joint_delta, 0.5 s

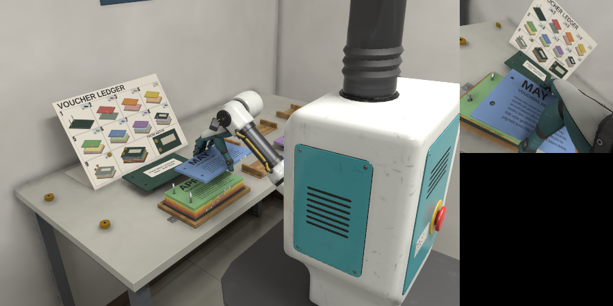R joints 25 12 108 13 -91 5, 543 -282 114, 2 3 -100, 100 -1 2, 96, tips 15 -22 118, 21 115 120, 4 114 121, -13 114 117, -28 104 103. Torso joints 333. Base. Camera -152 442 651, 58 -67 -45, -76 -65 -2

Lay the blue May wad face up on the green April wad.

R500500500500499500500t498520505i499479507m501489502r500496501l500500500 B499500500
